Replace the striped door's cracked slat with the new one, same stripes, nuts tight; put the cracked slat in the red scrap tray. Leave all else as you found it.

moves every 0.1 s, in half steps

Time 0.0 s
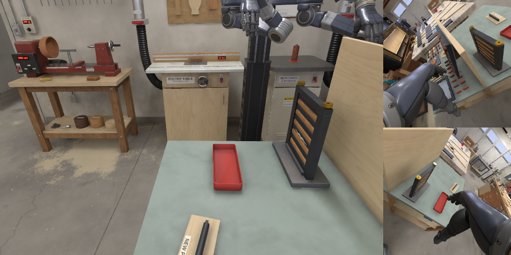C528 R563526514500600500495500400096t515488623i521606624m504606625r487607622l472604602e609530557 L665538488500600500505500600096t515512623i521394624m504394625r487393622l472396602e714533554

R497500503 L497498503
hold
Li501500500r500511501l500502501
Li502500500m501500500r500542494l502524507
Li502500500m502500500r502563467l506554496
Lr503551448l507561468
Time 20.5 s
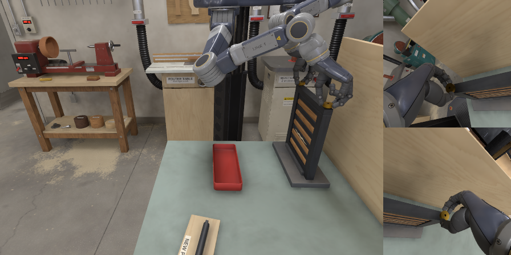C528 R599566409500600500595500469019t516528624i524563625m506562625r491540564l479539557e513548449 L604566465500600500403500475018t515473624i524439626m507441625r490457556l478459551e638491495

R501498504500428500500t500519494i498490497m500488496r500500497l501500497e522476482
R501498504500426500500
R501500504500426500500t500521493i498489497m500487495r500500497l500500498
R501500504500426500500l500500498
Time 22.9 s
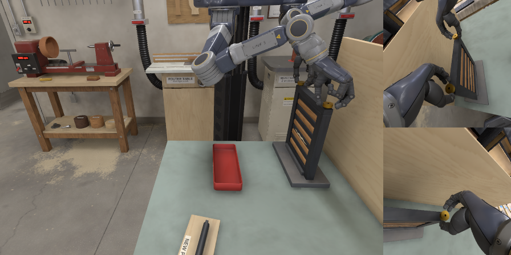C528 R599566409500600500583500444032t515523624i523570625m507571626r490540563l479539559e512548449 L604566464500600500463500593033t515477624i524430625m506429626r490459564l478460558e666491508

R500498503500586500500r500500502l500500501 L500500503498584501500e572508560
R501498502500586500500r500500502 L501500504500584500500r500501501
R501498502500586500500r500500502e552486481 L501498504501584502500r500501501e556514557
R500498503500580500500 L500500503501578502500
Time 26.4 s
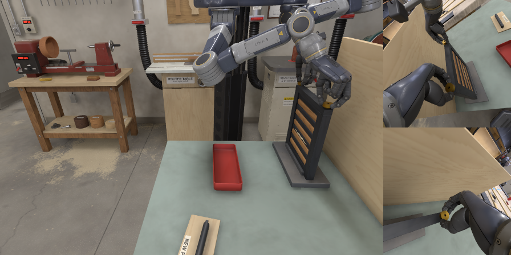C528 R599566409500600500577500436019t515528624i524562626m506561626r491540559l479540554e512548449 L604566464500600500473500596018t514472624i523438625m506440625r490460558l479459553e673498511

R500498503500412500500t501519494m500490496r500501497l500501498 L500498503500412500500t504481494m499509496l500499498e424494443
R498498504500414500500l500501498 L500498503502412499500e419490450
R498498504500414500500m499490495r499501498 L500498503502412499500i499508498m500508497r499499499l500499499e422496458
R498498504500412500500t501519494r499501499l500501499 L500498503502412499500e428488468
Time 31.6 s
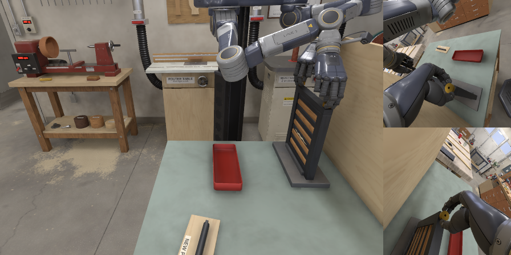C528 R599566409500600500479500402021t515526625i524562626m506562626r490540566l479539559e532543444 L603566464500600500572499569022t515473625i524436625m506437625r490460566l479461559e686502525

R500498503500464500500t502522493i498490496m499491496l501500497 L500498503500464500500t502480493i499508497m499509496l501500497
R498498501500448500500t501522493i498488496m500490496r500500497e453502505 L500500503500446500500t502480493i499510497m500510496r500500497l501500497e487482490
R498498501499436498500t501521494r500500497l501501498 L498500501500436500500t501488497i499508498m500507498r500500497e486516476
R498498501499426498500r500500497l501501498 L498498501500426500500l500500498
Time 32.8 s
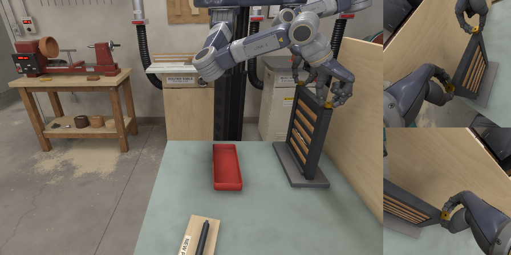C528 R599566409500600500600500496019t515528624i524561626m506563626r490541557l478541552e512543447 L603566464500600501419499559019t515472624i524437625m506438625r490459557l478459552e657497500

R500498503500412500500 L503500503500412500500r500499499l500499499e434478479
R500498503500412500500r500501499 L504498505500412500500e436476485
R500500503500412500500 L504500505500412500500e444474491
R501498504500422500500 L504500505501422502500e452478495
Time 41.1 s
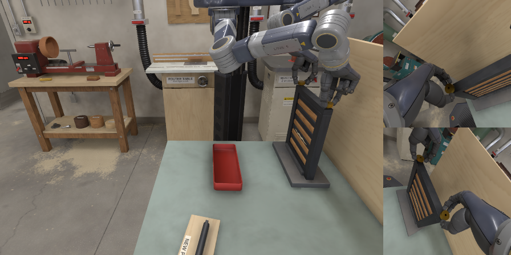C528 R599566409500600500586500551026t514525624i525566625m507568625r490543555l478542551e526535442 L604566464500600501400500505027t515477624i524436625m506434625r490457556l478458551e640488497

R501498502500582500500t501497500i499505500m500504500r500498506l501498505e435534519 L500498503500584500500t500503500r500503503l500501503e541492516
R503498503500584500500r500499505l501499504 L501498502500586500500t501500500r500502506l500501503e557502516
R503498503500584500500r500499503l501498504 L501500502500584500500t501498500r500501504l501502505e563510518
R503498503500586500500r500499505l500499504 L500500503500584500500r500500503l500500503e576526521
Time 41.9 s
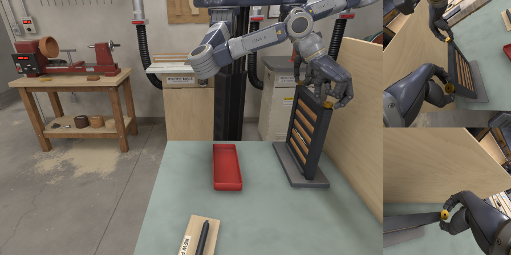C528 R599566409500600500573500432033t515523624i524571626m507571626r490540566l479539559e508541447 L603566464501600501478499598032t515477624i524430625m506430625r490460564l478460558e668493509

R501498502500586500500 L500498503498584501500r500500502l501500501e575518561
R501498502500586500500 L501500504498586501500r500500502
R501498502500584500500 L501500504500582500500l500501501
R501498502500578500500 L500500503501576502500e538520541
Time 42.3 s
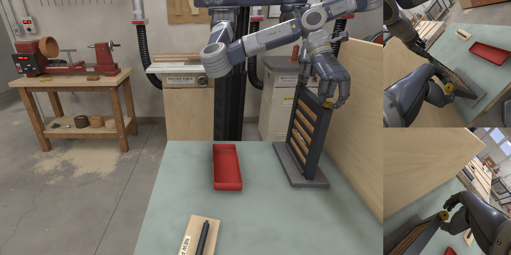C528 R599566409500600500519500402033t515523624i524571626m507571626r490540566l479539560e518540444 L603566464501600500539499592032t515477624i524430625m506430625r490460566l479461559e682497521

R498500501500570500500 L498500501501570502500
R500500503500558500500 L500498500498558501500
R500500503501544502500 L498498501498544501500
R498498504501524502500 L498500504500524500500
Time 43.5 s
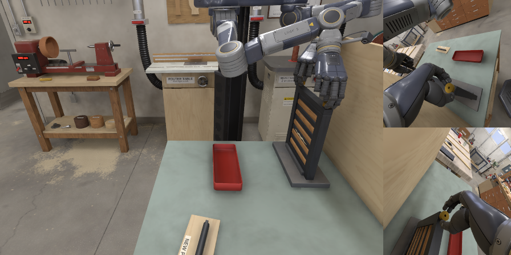C528 R599566409500600500479500402025t515525625i524565625m506565625r490540566l479539560e530539443 L603566464500600500572500569025t515475624i524434625m506434625r490460566l479461560e686504525

Rt500499500i500496500m500495500 Lt500501500i500505500m500505500
Ri500495500m500495500 Li500505500m500505500
Ri500495500m500495500 Li500506500m500501500
Rt501502500i500499500m500499500 Lt500495499i499502499m500502499
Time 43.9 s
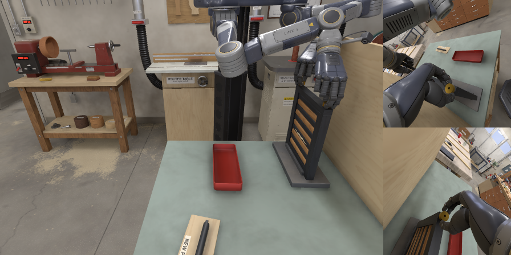C528 R599566408500600500479500402022t515523625i524561626m506561626r490540566l479539560e530539443 L603566464500600500572500569023t515476624i524439626m506438626r490460566l479461560e686504525

R501498504500498500500t501511498i499498499m500498499r500500499l500501499 L500500503500498500500t501486497i499504498m500505497r500500498l500499498
R501498504497482500500t502519496i499495498m499495497r500500497l500500497e482496499 L501500504500484500500t502479495i498507497m499508496r500500497l501500497
R500498503497462500500t502522494i498491497m499491496l501500497 L500498503500464500500t502479494i499509497m499509496l501499497
R500498503500446500500t502520494i499490497r500500497l501500497 L500500503499446498500i499510497m499510496r500500497l501499497e490494488
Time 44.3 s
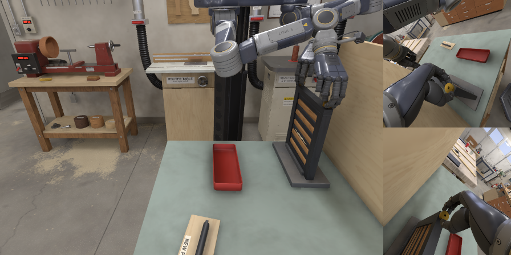C528 R599566409500600499498499400019t515528624i523562626m506561625r490540563l479539557e526538443 L603566464500600500558500581019t515472624i524438625m506438625r490460563l479460557e685500524

R501498502500434500500t502521494i498488496m500490496r500500497l501501497 L500500500499434498500t501482495r500500497e490530475
R501498502500424500500t501520494 L501498502500424500500l500500498
R501498502500418500500r500500497l500500498e439506516 L501498502500416500500r500500497l500500498
R500498503500414500500l500500498 L501500502500412500500
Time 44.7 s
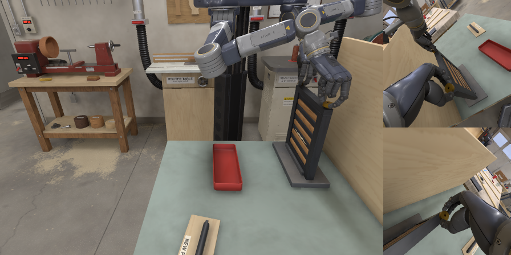C528 R599566409499600500553500415019t515527624i523562626m506560625r490540560l479540554e513540445 L603566464500600500504500600019t514473624i524439625m506438625r490460560l479460554e680503516

R500498503499414498500r500501497l500500498 L503500500500412500500r500499497l500499498
R500498503499412498500 L504500502500412500500e428494440
R500498503500412500500l500501498 L505500503500412500500e422480448
R500498503500414500500r500501498 L504500505502412499500t503481494i498508497r500499499l500499498
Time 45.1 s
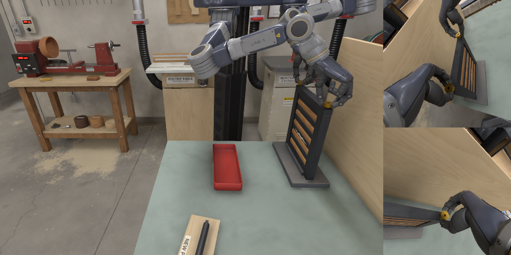C528 R599566409500600500594500466019t515528624i523562626m506560625r490541557l479540552e508541447 L603566464500600500442500581019t514473624i524440625m506438625r490459558l478459552e665500504

R498498504500412500500 L504500505502412499500e426484462
R498498504498412501500 L504500505502412499500e425462473
R499498506498412501500t500520494r499502499l500501500 L504498505499412498500r499499499e428462481
R499500506501412502500 L504498505499412498500e436470487
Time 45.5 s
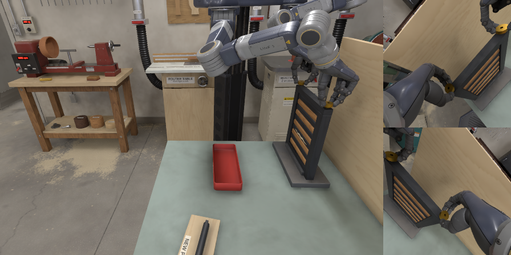C528 R599566409501600500595499530018t515528624i523562626m506561625r490543556l478541551e516538444 L604566464500600500404500528019t515473624i524440625m506439625r490458556l478458551e649495497

R498498504501412502500 L504500505500414500500e444476491
R498498504500422503500 L504498505500424500500e461490493
R499500506498440501500 L504498505500442500500e471492495
R498498504500464503500 L503500503500466500500e482490499
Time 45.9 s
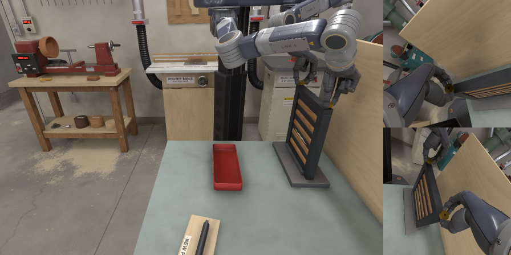C528 R599566409502600500569499573018t515528624i523563626m506561625r490543556l478542551e531531441 L604566464500600500403500478019t515473624i524440625m506439625r490458556l478458551e639491496

R498498504500484503500 L501498504500486500500
Rt499519494
hold
Rt499518494 Lm500508497r500499499
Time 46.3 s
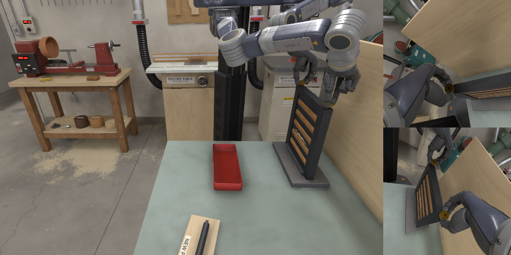C528 R599566409501600500566499575018t515528624i523563626m506561625r490543556l478542551e533529440 L604566464500600500403500474019t515473624i524440625m506439625r490458556l478458551e638490496

R498498504500504503500t500509498i499494498m500495498 L503500503500504500500t501491498i499504499m500504499
R498498504500508503500t501500500i500501500m500501500 L503500503500508500500t500501500i500499500m499500500r500501500
R498500504501520502500t500498500i500502500m500501500 L503498503500520500500t500502500i500498500m500498500r500501500
R498500504501534502500t500497500i500503500m500502500 L500500503498534501500t500502500i500497500m500497500
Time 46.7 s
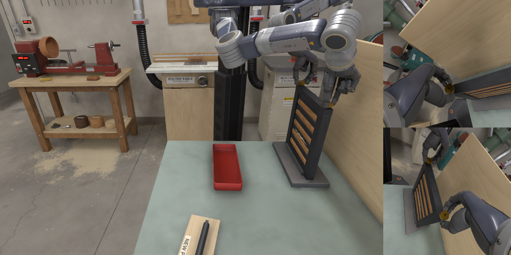C528 R599566409501600500574499567023t515526624i524565626m506563626r490543556l478542551e531531441 L604566464500600500401500485023t515476624i524438625m506438625r490458556l478458550e638489496

R500500503501552502500t500496500i500503500m500503500 L500500503498552501500t500502500i500496500m500496500
R500498503498570501500t501495500i500506500m500508499r500498502l500499502 L500500503500570500500t500503500i500493500m500493500r500501502l500501502
R501498504500582500500t500498500m500508499r500499504l501498503e431532520 L500498503500582500500i500494500r500501506l501502505e544492516
R501498504500586500500m500505500r500498507l501498505 L500498503500586500500t500499500r500501505l500501504e558504518
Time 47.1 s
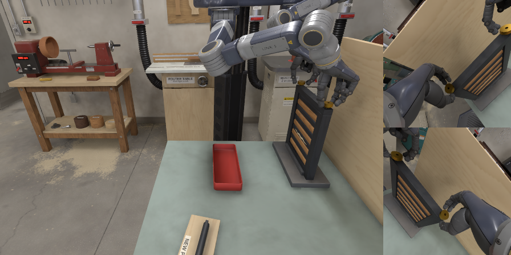C528 R599566409500600500598500520034t515522624i524570626m506571625r490542559l478540553e518538444 L603566464500600500408500538033t515479624i524431625m506431625r490459560l478460554e644487499

R501498504500586500500t500501500m500501500 L501498502500586500500i500498500l501502504e568512520
R503498503500584500500m500499500r500500504 L501500502500584500500r500500502l500501504e577524522
R503498503502584499500i500499500r500500502l500500502 L500500503498584501500r500500502l501501504
R501498502502586499500r500500502 L500500503498586501500r500500502e581526540
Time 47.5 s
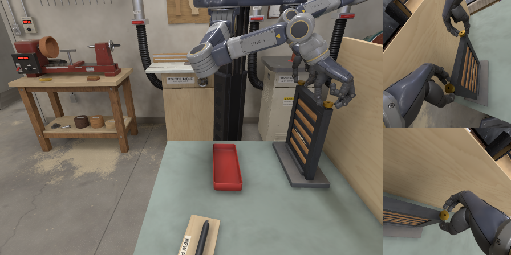C528 R599566409500600500590500457033t515523624i524571626m506571625r490541564l478539557e508540447 L603566464500600500450500586032t515477624i524430625m506430625r490460563l479461558e660490504

R500498503500586500500r500500502l500500502 L500498503500586500500r500500502
R500498503500586500500r500500502 L500498503500584500500r500500502l500500501
R503498503500586500500r500499501l501500501 L500498503500584500500r500500502
R501498502500588500500r500499501l501500501 L500500503500586500500
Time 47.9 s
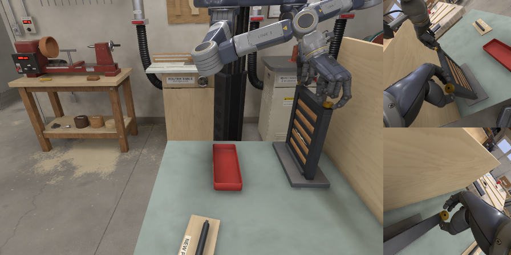C528 R599566409500600500546500411032t515523624i524570626m506571625r490540566l479539559e511538446 L603566464501600500512500599032t515477624i524430625m506430625r490460565l479461560e676495515

R501498502500584500500 L500500503501582502500e551520551
R500500503500576500500 L500500503501576502500
R498500501500570500500e561488487 L500500503498568501500
R498498501500558500500 L498500501498556501500
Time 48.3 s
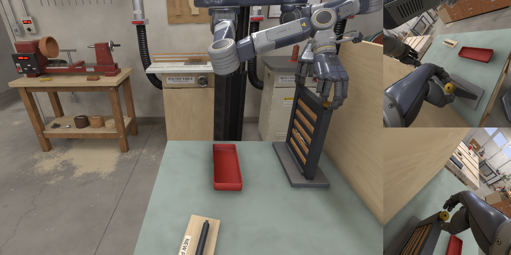C528 R599566409500600500498500400032t515523624i524570626m506571625r490540566l479539559e524536442 L603566464501600500558500582032t515477624i524430625m506430625r490460566l479461560e685500524

R498498501501542502500 L498498501498542501500
R498500504501522502500 L498498501500522500500
L500500503
hold
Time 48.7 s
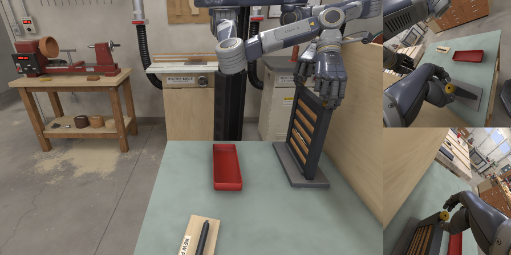C528 R599566409500600500478500402032t515523624i524570626m506571625r490540566l479539559e529536442 L603566464500600500572500569032t515477624i524430625m506430625r490460566l479461560e687505525

L498500504500500500500
hold
hold
R501498502t500505500i500494500m500495500 Lt500495500i500504500m501504500
hold
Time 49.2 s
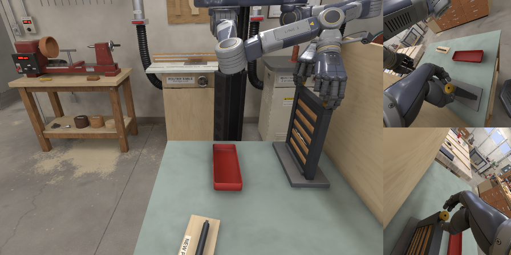C528 R599566409499600500478500402030t515524624i524569626m506570625r490540566l479539559e530536442 L603566464500600500572500569030t515476624i524431625m506431625r490460566l479461560e687505525

Rt500505500i500493500m500495500 Li500504500m500505500
Rt500499500i500493500m500495500 Lt500501500i500504500m500505500
Rt500499500i500493500m500495500 Li500504500m500505500
Ri500498499m500495500 Li500504500m500505500
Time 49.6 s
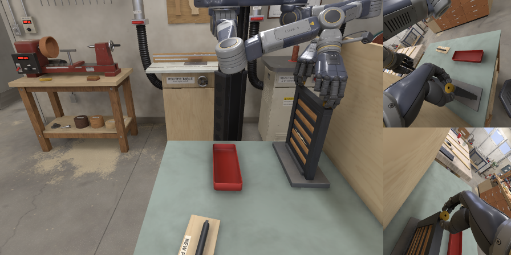C528 R599566409500600500478500402023t515524625i524561627m506563626r490540566l479539559e530536442 L603566464500600500572500569023t515475625i524436625m506437625r490460566l479461560e687505525

Rt500502500i500497499m500499500 Li500504500m500499500
R500498503500496500500t501511498i499494498m500498499r500500499l500500499 L500498503500498500500i500504500m500499500
R501498504500482500500t501518495i498490497m500495497r500500497l500500497 L501498504500482500500t500494499i500501500m500503499e494478499
R500498503499464498500m500494497 L501500504500464500500t501487497i499504498m500507498r500500498l500500498
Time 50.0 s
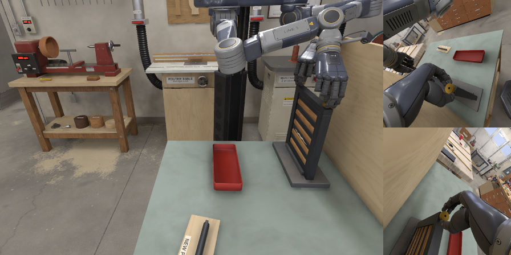C528 R599566409499600500484500401020t515526625i524560626m506562625r490540565l479539558e528536442 L603566464500600500568500573022t515475624i524438626m506437625r490460566l479461560e686503525

R498498504499446498500t501517495i498490497m500493497r500500497e447504507 L498500504502446499500t502481495i498508497m499510496r500500497l501500497e490492488
R497498503500432500500r500500497l501501498 L498500504502434499500t502487497i498507498m499508497e489528473
R498498501500424500500t501518495i498488496m499492497l501501498 L500500503500424500500t502487497i498508498r500500497l501499497
R498498501500418500500t501520495i498487496m499491497r500500497l501501498 L500498503500416500500t502485496i499509497m500509497r500500497
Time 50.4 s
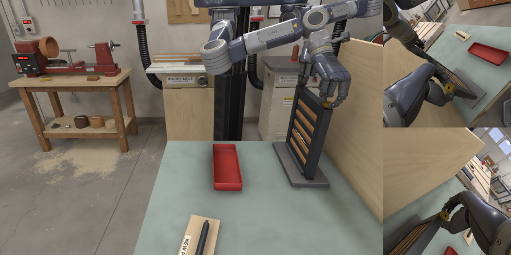C528 R599566409500600500524500403019t516526624i524560626m507561625r490540562l479540556e516537444 L603566464500600501535499594019t515473624i524438625m506439625r490460563l479461557e683503520

R498498501500414500500t501522494r500500497l500500498e450510517 L500500503500412500500t502483495m500509496l501500498
R498498501500412500500l500500498 L500500503500412500500t502485496m500508497r500500497l500500498
R497498503500412500500m500491496r500501497l500500498 L500498503500412500500t503482495i498509497m500509496l500500498e427494438
R498498501499412498500l500501498 L500500503502412499500r500499497l500500498e418486443
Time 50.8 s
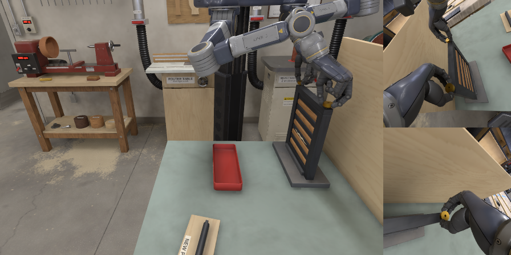C528 R600566409499600500578501437019t516527625i525560626m506561625r490540559l479540553e508539447 L603566464499600500471500596019t514473624i524438625m506439625r490460559l479460554e669501507

R498498501499412498500 L501500502502412499500l500499498e420488452
R498498501500412500500 L500498503502412499500t503481494m499509496e423480462
R498498501500412500500r500501499l500501499 L503500503502412499500r500499499e423466472
R498498501500412500500 L503500503500412500500e430468480
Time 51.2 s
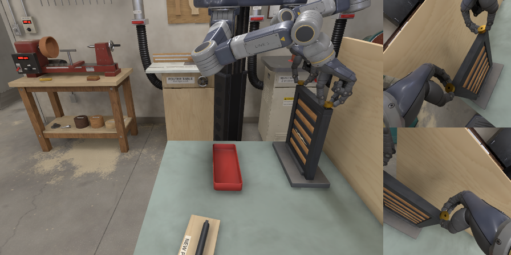C528 R599566409500600500600500506019t516527625i525560626m507562625r490541557l478542551e513538445 L604566464500600500414500551019t515473624i524439625m506440625r490459557l478459552e653496498

R498500501500412500500 L503498503500410500500r499499499l500499499e436476485
R498500501501412502500r499502499 L503498503500412500500e443480490
R498498501501424502500 L501500502501424502500e457484494
R500498503500442500500 L501498502501440502500e468484498
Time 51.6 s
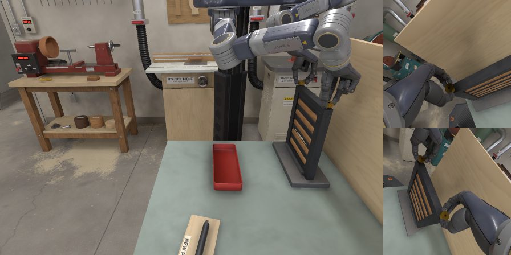C528 R599566409500600501577499563018t516527625i525560626m507562625r490543556l478542551e528531441 L604566465500600500400500491019t514473624i524439625m506440625r490458556l478458551e641492496

R500498503498464501500 L501498502501462502500e477486500
R500498503498484501500
hold
hold
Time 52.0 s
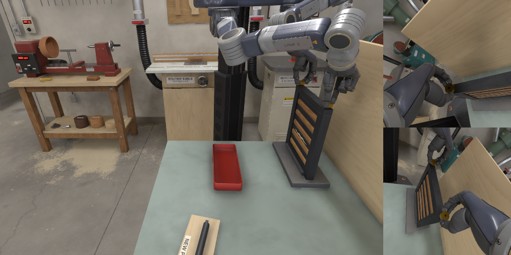C528 R599566410501600500566500575018t515527625i525560626m507562625r490543556l478542551e532529440 L604566465500600500403500475019t514473624i524439625m506440625r490458556l478458551e638490496

R501500502501504502500t500514496i498490497m499493497 L501498502500504500500t502486497i499506498m500506498r500499500
R500500500501512502500t500504499i499497499m500498499 L501500502500510500500t501496499i500502499m500502499r500499500
R500498500500526500500t500499500i500501500m500501500 L501500502501524502500t500501500i500499500m500499500r500501500
R500500500498540501500t500498500i500502500m500502500 L501500502501540502500t500502500i500498500m500498500r500501500
